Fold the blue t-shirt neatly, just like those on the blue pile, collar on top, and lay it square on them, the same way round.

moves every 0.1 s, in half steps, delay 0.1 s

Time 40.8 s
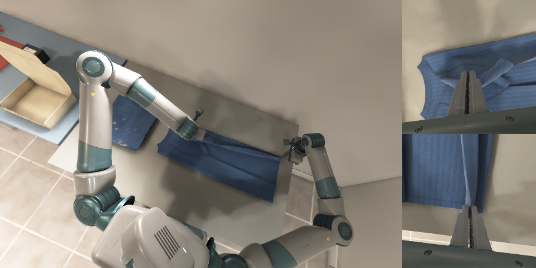C564 R639736323500600500537500593004e642678238 L512713347515592537593500463003e432617353

R494510489 L484538464500500500500
R495508490 L487534470
R495506493 L489528477
L492518485
R497500497
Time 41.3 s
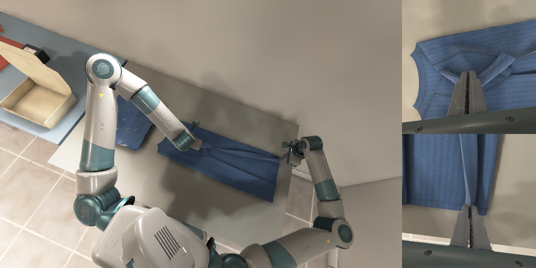C564 R639738321500600500537500593004e643679236 L510721341515592537593500463003e436619355

L496502496
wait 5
L499500499
hold
hold
L497506503
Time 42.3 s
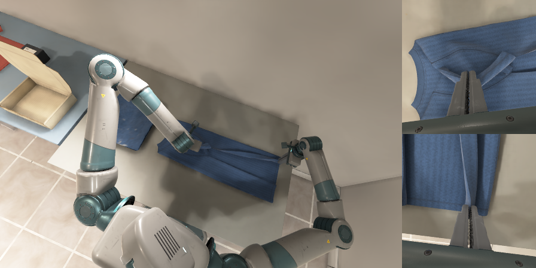C564 R639738321500600500537500593004e643679236 L510722340515592537593500463003e437620355

R497500500 L497514503
R496502499 L494524503
R496504499 L493530505
R497504497 L493536505499500501500
R497504497 L493540507e506530514
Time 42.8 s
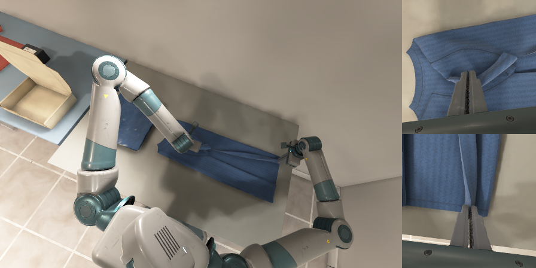C564 R638739321500600500537500593004e643679236 L509727341514592537593500463003e437624357

L493540507497500500500e505530512
R497502497 L495538506
R496502499 L494532503
R496502499500498500500 L494526503
hold
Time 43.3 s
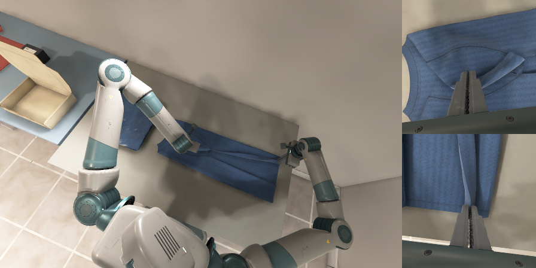C564 R638740321500600500537500593004e643680236 L508735343514592536593500463003e438630359

hold
L497500500499498501500
hold
R499498499
hold
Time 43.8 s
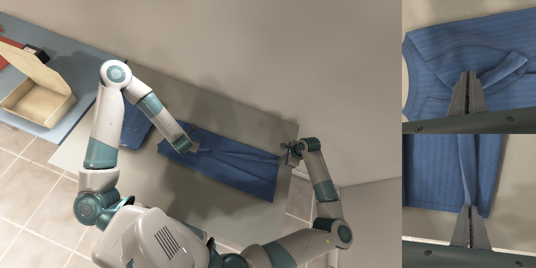C564 R638741321500600500536500593004e643680236 L508736343513593535593500464003e438631360

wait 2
L497500492
R497498497 L496502486497502500500
L495504479494502500500
R497500494 L493506478493500502500
L492506476493500502500
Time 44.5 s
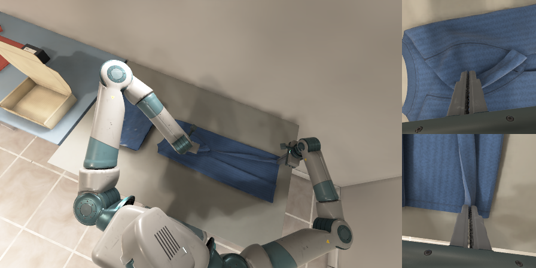C564 R638741320500600500536500593004e643680236 L508736341513593533593500463003e439631360

R497500494500502500513 L492506479494500503514
R495498493 L495502485496500502500
R494496489500500500521 L495498490497500500525
R492496488
R492496485500500500513 L496496496500500500513
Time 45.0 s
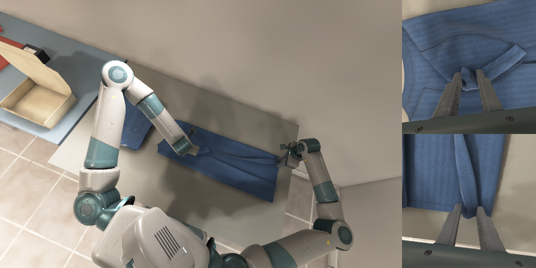C564 R638741319500600500537500593031e643680234 L507737337512595530593500463031e439632360

R492496485 L496496496
R493494483 L497494494
R491492481 L497488494497500500500
R487488475 L497478492493500502500
R486482468 L497468489489500503500e484472488
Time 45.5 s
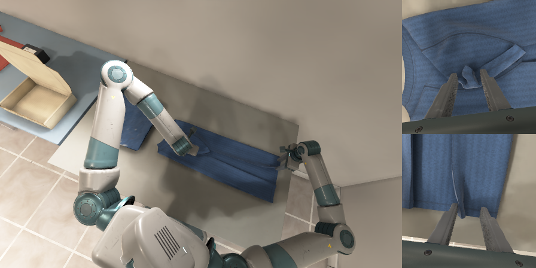C564 R636740316500600500537500593044e644680231 L507736337512595530593500463044e438630359

R484478461 L499458486488500505500
R482470457500502500500 L502452486486500506500
R481466456500504500500 L507446490488500505500
R479458454500506500500 L512444492488500505500
R479454454500506500500 L519442493488500505500
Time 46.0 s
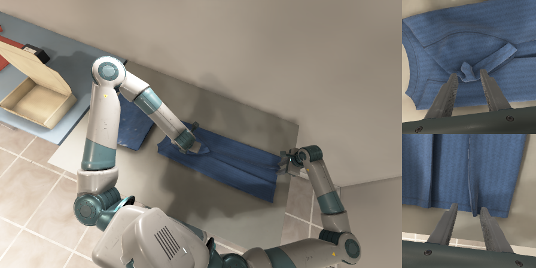C564 R633735308500600500538500592044e646677223 L508727334508597521593500463044e435623356

R481448459499506501500 L528442490486500504500
R482444463499508501500 L532444488488500505500e515478489
R484444467 L535450491489500503500e521480489
R484448472499506499500 L534456493489500503500
R488454478499506499500 L531464496492500503500
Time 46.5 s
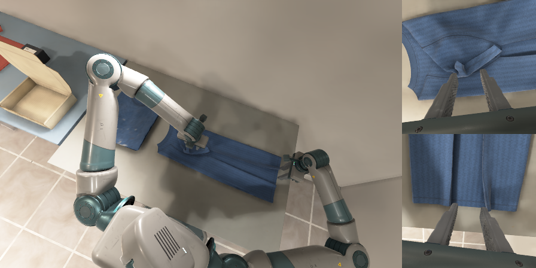C564 R630725299500600500542500591044e646673218 L514716333505599512593500463044e438618354

R489462485 L527472497493500502500
R494474492 L517482496
hold
R497494497
hold
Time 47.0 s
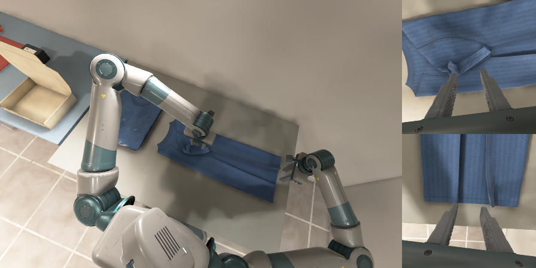C564 R628719297500600500545500590044e647672217 L519711332504600508593500463044e440618353

hold
R497498500
R494498503 B500500498
R493498507 B500500496
R489498512500498500500 B500500495
R487496518500496500500 B500500493
R484496523500494500500 B500499491
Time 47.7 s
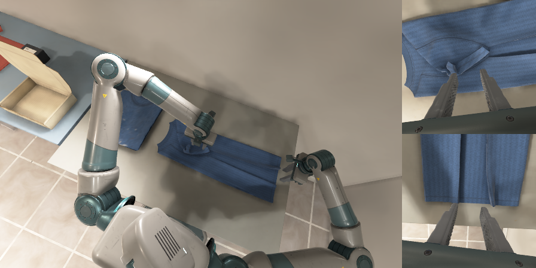C564 R628719297500600500545500589044e646672217 L520711331504600508593500462044e442618354

R482498526500494500500e497496530 B500499489
R480498531500494500500 B500500487
R476498535500494500500 B500500486
R472496540500492500500 B501499485
R471498544501492499500 B501499483
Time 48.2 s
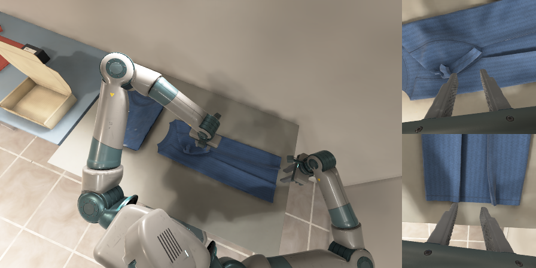C564 R629719296500600499545501589044e646671216 L525711329504600508591500458044e449617355

R471498547503490500500 B500499481
R469498550501490501500 B500499480
R464496551500490500500 B500499480
R463496556500490500500 L497498500 B500500479
R462498560501488499500 B500500478
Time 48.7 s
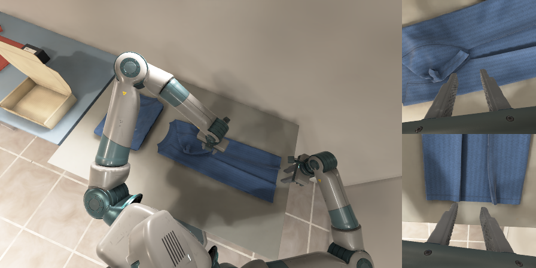C564 R629719295500600500546501589044e645671215 L534711325505600508587500451044e460617357

R462496560501488499500 B500499477
R461498562501488499500 B500499476
R461498562500488500500 B501499476
R459498563500488500500 B501499476
R458498564500488500500 B500499476
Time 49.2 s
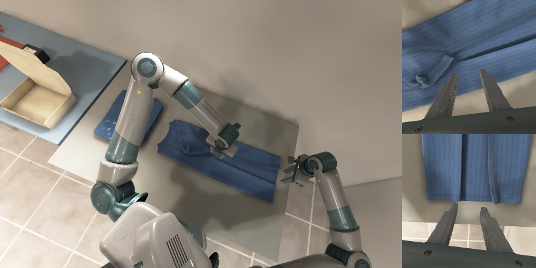C564 R630719295500600500546500589044e642671214 L544711320505600507583500444044e474617358

R459498563500488500500 B500499476
R461496562501488499500 B500499477
R461498562501488499500 B500499477
R462498560501488499500 B500499477
R463498559500488500500 B501499478
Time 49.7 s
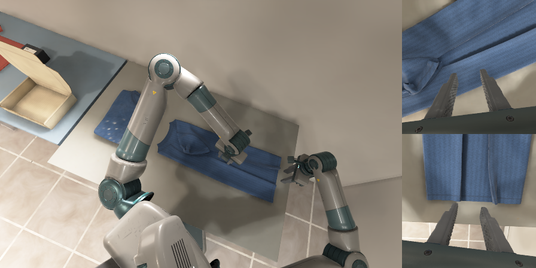C564 R629719295500600499546500589044e640671213 L553711313506600507577500436044e487617358

R465498557500488500500 B501499479
R466498556501490501500 B500499480
R467496551503490500500 B500500481
R468496547501492499500 B500500482
R470496545501492499500 B500499483
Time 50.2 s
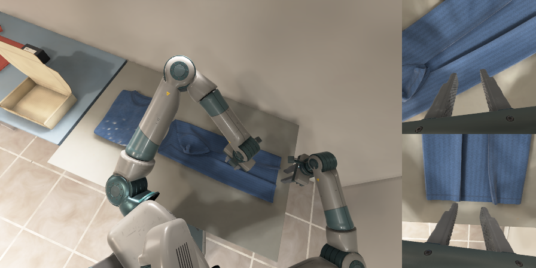C564 R629719295500600500546500589044e637671213 L561711307506600506572500431044e498617357

R474498541500492500500 B500499485
R478498537500492500500 B500500487
R479498532500492500500 B500500488
R480498528 B500499490
R484498523501496499500 B500499492
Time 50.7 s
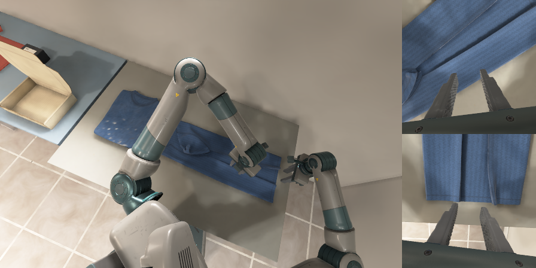C564 R629719296500600500545501589044e634670213 L566711303507600506568500427044e505617355

R487498518 B500500493
R491498513500498500500 B500500495
R492498509500498500500 B500500497
R495498506
hold
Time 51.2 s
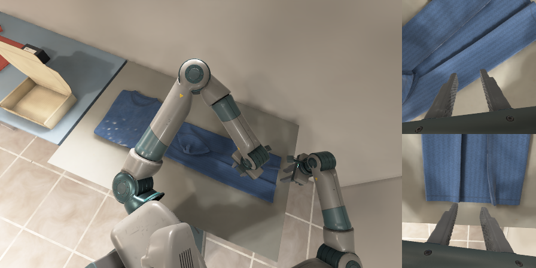C564 R629719296500600500546500589044e633670214 L568711301507600506567500426044e507617355

hold
hold
R495498493500506500500 L507498504500498500500
R494498489503512500500e505490488 L519498509500496500500
R491498483503518500500e506478478 L528500514499494501500e511508499
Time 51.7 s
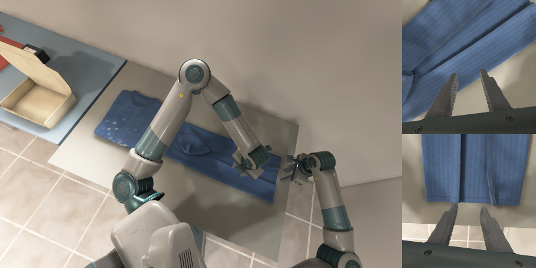C564 R628719296500600500548500588044e634670213 L569711302507600506567500426044e507618355

R491498481503522500500e509470473 L536500517499492501500e517516499
R486498477504526501500e507478471 L542500519499490501500e520520499
R487498475504530501497 L549500523499488501497e524522497
R484500472504532501500 L555500525499488501500e527520494
R486500471504536501500 L559502527499486501500e531522493
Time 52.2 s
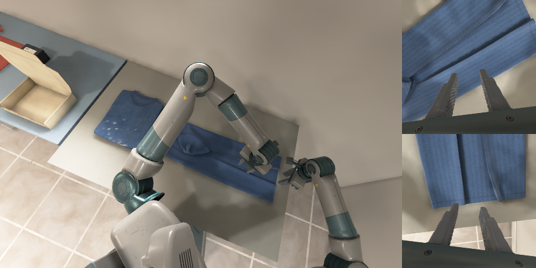C564 R626719291501600503564497577041e635666206 L578711306505600505573500431041e511621354

R484500470506538500500 L564504528496486502500e535522488
R486500468506542500500 L568504529496484502500e539526487
R484500470507544501500 L572504530496484502500
R484500470507546501497 L575506530499484501500
R486502471507546501500 L575508530499482501497
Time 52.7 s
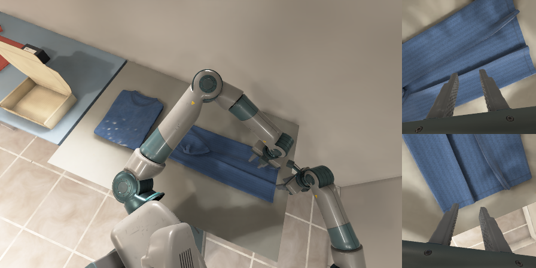C564 R623719285502600507584494554038e637667198 L593713312502600502580500440041e519626351

R486504471507548501500 L578510527499482501500
R486504474506548503500 L578510527496482502500
R486506477507548504500 L578510527497482500500
R488508478507546504500 L576514526497484500500
R488510478507546504500 L575518522500488500500e559538456
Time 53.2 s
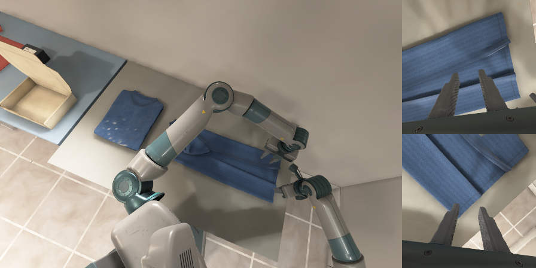C564 R621721280504599511598494521038e638669191 L610715318500600500587500451038e530634345

R489512479507544504500 L573522520501490499500
R489514482506544505500 L572526519501490499500
R489516485506540505500 L567528518503490497500
R491518486506538505500 L562532515501490499500
R491518489506536503500 L556530513501492499500
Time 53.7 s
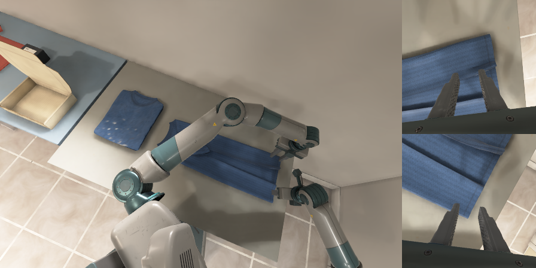C564 R619724276505599515599497490038e638672185 L626721322499600500591500458038e542642335

R492516490506534503500 L552530511501492499500
R494514492506530503500 L544528510
R495514493504526504500 L540526509503494497500
R496510496503522503500 L533522508501494499500
R496508496501518501500 L527516506
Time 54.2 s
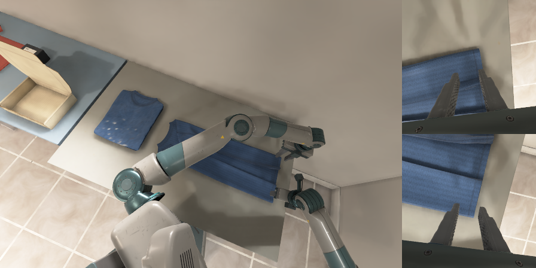C564 R619728274506598517595500468038e638674183 L636727324499600500593500462038e551652325

L516512503
R496502499 L507504501
hold
hold
hold
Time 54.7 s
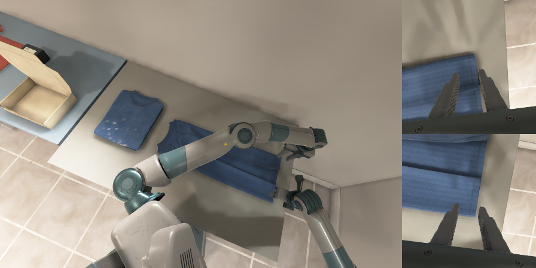C564 R618729274507598517593500464038e638675182 L639729324500600500593500463038e553655321

hold
hold
hold
L493496499
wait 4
R497506500 L496506502
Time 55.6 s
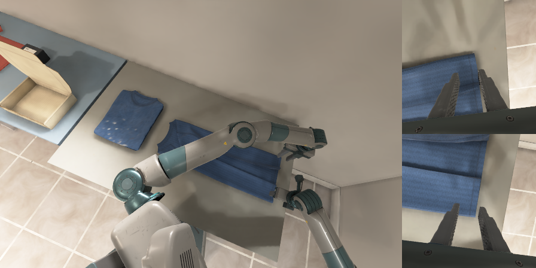C564 R618729274507598517593500464038e638675182 L638729324500600500593500463038e553655321

R497514500 L494514503
R496524499 L494524503
R496528499 L495530506
R494534500 L495536506500498497500
R494536500 L495538506
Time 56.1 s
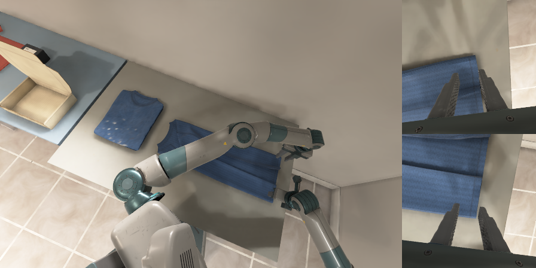C564 R618734274507598517593500464038e638678182 L638734325500600500593500463038e553658322

R494538500 L494538503
R497536500499502501500 L496538502
R497532500e499514501 L496534502500500500500
R499528501 L497530500
R499522501 L496524499
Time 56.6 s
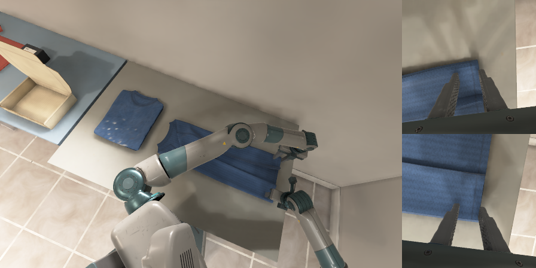C564 R618742274506598517593501463038e638682182 L638742326500600500593500464038e553662323

R497520500 L494520500
R497516500 L494514500
R497510500 L494510500
R499506501 L496506499
hold
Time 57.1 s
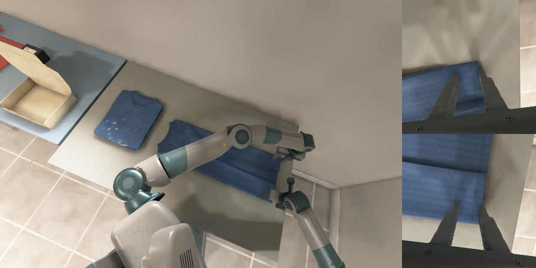C564 R618745274506598517593500463038e638683182 L638745326501600500593499464038e553664323

hold
R496502502500500500493 L493506502500500500493
R493502502500500500490 L490504502500500500490
R492502503 L489504503
R489502503500498500492 L489504503499500501492
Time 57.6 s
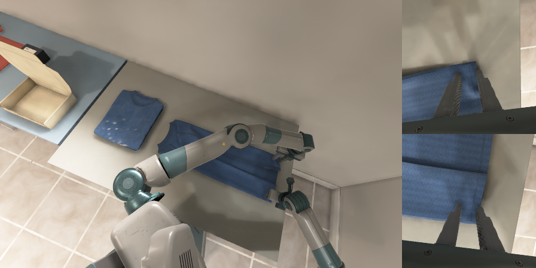C564 R618745274507598517593500463028e638683182 L637745326501600500593499464029e552663324

R489502503 L489504503
R489502503500500500495 L487504502499500501494
R489502503 L487504502
R489502503500500500494 L487504502500500500495
R489502503 L489504503
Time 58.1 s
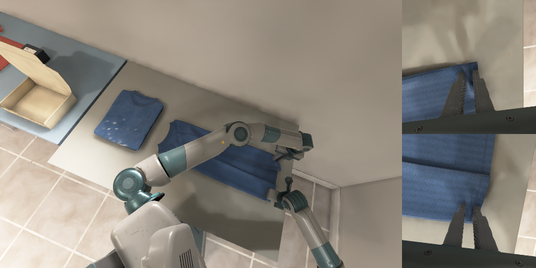C564 R616745275507598517593500463011e637684183 L636745326500600500593499464011e552663326

R490502502500500500497 L489504503500500500497
R490502502 L487504502
R490504502 L487504502
hold
hold
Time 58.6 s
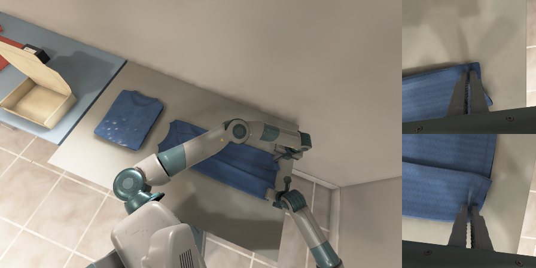C564 R615745275507598517593500463007e637684184 L635745327501600500593499464005e550662329

hold
L494504500500500500495
hold
hold
L496504502
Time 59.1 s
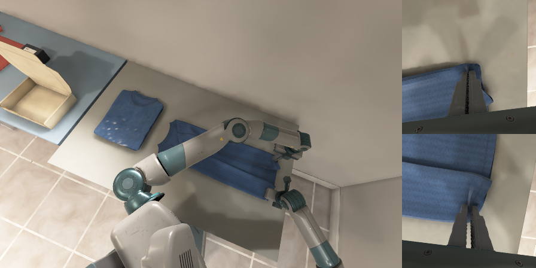C564 R615745275507598517593500463007e637684184 L635745327501600500593499464002e550662329

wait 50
R493492502 L493494502
R490480502 L490482505
R487466502 L488466505
R487454502 L485454505
R483446504 L483444507e495466506
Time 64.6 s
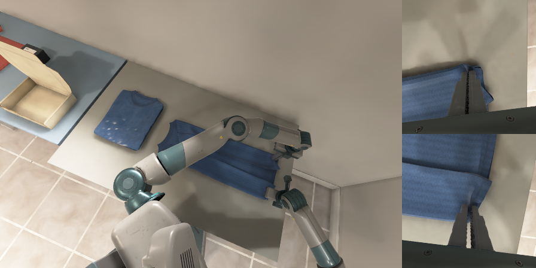C564 R613741276507598517593500463007e638683185 L634742328501600500593499464002e549660330

R479442505 L479440508
R475436507 L477436511
R471432509 L470432513
R464430510 L464428516
R458426513 L457424518499500501500
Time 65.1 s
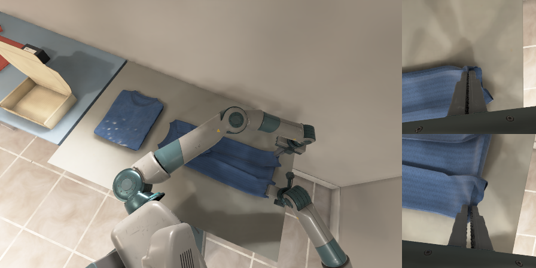C564 R608727277507598517593500463007e638674190 L629728330501600500593499464002e543648336

R450424517 L453422519
R446422518 L449422521
R442422520e489442557 L445422523
R442424520 L442422526
R439424520 L440422524e450448528
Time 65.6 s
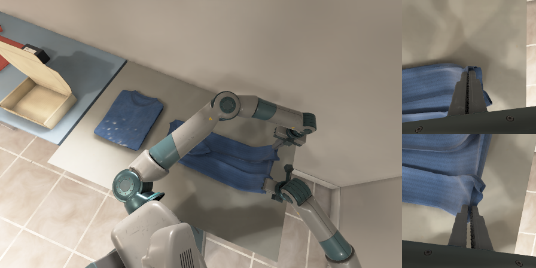C564 R598711281507598517593500463007e637663200 L619712335501600500593499464002e533637344

R437426522 L439424523
R437428522 L439426523
R437430522 L438430524
R437434522e473426548 L438432524
R437436522e470418543 L436436523
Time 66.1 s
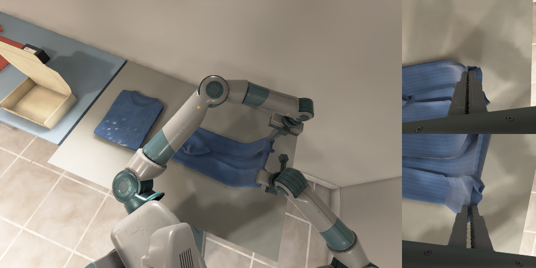C564 R585696286507598517593500463007e632651212 L606697340501600500593499464002e520626350

R440438521e468426541 L437438522
R442444520 L440444521
R446450518 L444450520
R449454518 L450454517
R454460515 L453460514
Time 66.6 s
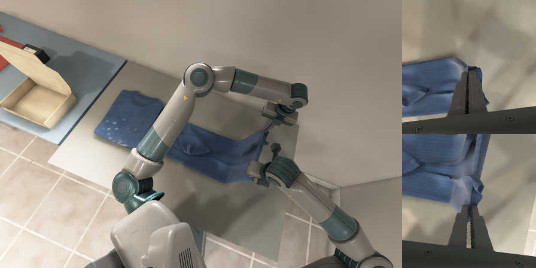C564 R573685291507598517593500463007e626638221 L594685345501600500593499464002e509620355

R458464513 L457464512
R462470512 L462470512
R469476510 L469476510
R479484505 L479484505
hold
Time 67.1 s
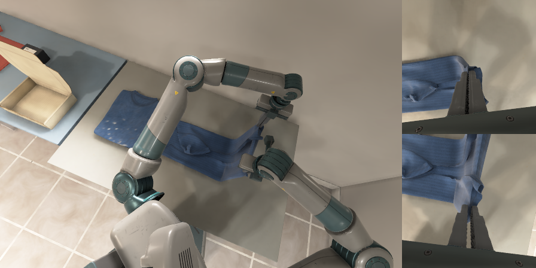C564 R566679294507598517593500463007e621632227 L587679348501600499593499464002e502617358

R497496497
hold
hold
hold
hold
